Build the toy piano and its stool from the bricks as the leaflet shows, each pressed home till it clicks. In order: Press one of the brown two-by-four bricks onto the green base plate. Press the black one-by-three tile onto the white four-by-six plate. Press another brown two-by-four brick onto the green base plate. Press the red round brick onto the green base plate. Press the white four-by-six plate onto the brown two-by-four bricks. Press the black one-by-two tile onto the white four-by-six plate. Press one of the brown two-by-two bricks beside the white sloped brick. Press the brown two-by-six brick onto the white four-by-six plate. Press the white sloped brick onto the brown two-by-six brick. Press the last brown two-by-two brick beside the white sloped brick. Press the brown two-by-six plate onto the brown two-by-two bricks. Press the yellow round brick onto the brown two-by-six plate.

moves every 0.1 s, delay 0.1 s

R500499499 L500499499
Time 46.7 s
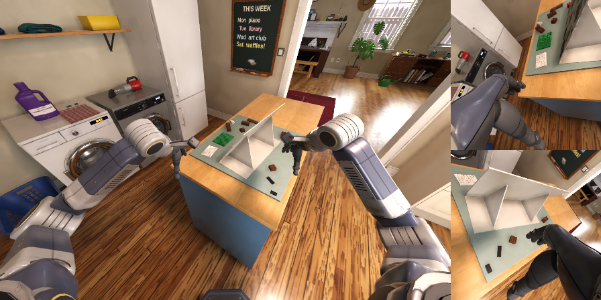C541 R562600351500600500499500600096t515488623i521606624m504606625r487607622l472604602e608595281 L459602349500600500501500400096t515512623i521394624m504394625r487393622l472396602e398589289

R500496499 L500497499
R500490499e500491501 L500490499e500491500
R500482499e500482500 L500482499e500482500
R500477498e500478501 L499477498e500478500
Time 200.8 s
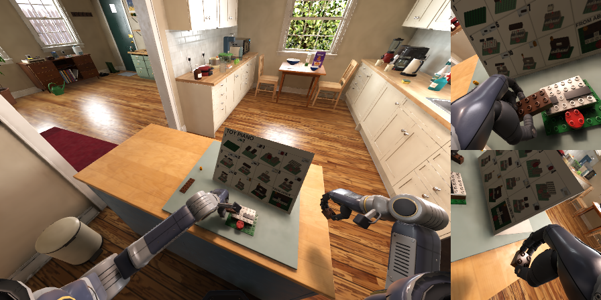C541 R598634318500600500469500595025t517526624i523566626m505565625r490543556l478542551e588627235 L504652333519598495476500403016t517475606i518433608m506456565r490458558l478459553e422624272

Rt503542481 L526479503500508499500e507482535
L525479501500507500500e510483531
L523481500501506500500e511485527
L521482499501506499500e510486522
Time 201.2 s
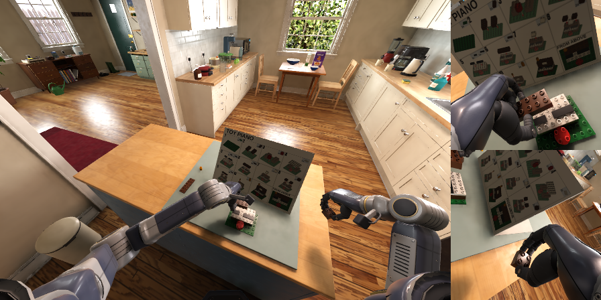C541 R598634317500600500469500595025t516526624i523566626m505566625r490543556l478542551e588627235 L515644334518598493467499406016t517475606i518433608m506456565r490458558l478459553e425619283

L517485498500505499500e509488518
L513489498500503500500e508491513
L508492498500502499500e506494508
L503495498
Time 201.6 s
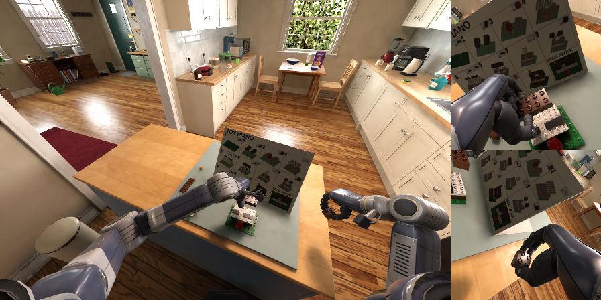C541 R598634317500600500469500595025t516526624i523566626m505566625r490543556l478542551e588627235 L522638334518598492461500408016t517475606i518433608m506456565r490458558l478459553e430613291

hold
hold
hold
L500514499500500501500
Rt503542481m500482492 L500528500
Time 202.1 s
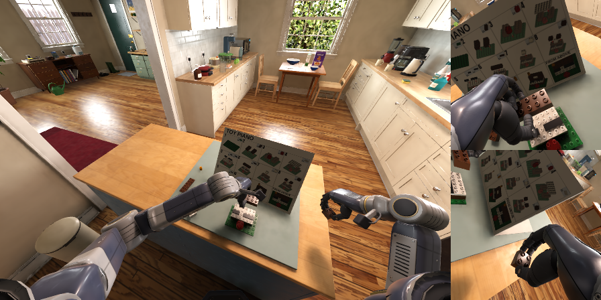C541 R598634317500600500469500595025t516526624i523566626m505566625r490543556l478542551e588627235 L523638334519598492460500408016t517475606i518433608m506456565r490458558l478459553e430614291

L499534500
L499534500
L499529499e499507490
L499521499501500500500
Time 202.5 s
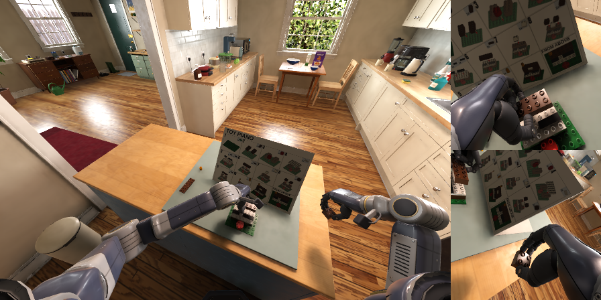C541 R598634317500600500469500595025t515526624i523566626m506566625r490543556l478542551e588627235 L523652334518598492460499408016t517475606i518433608m506456565r490458558l478459553e430618287

L499511499
hold
hold
L499499499
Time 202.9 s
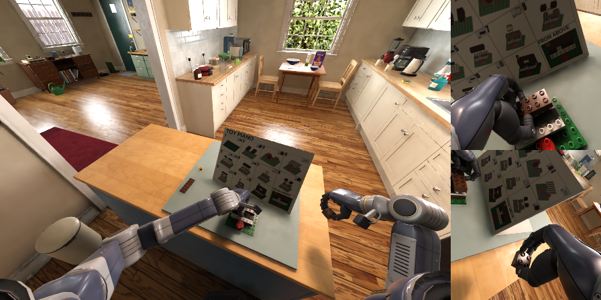C541 R598634317500600500469500595025t514526624i523566626m506566625r490543556l478542551e588627235 L523658334518598492460500408016t517475606i518433608m506456565r490458558l478459553e430619285

hold
L499500499500499500500
L499501499500497499500
L499502498
L499502499
L499501498
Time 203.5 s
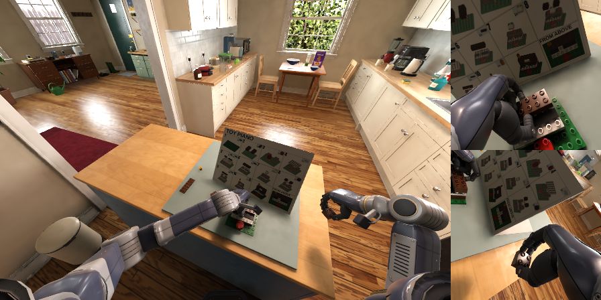C541 R598634317500600500469500595025t514526624i523566626m506566625r490543556l478542551e588627235 L523659334519598493463500407016t517475606i518433608m506456565r490458558l478459553e430620284

hold
L499499498
L498500498
L498501498
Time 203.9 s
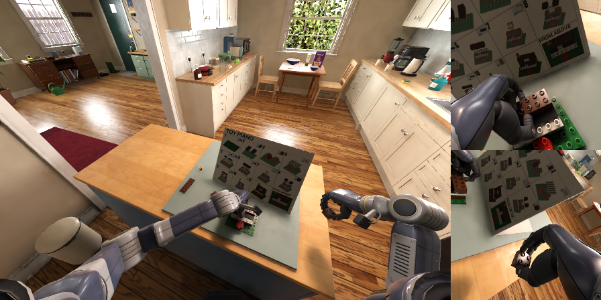C541 R598634317500600500469500595025t514526624i523566626m506566625r490543556l478542551e588627235 L523659333519598493463500407016t517475606i518433608m506456565r490458558l478459553e430620283

L499502498
hold
hold
L499502499t500496499i501507497m500500501
L499504499t501491497i502512495r500500501
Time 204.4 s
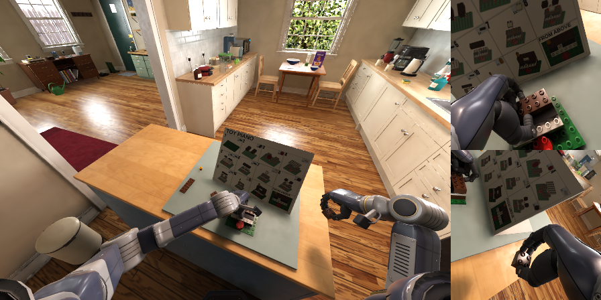C541 R598634317500600500469500595025t514526624i523566626m506566625r490543556l478542551e588627235 L523660333519598493463500407016t517475606i518433608m506456565r490458558l478459553e430621283

L499502499t501485494i503518491
L499500499t501485495i502516493m500500499r499500500
Lt500495498i501506498r500500499
L499500499t500501500i500499500m500500499
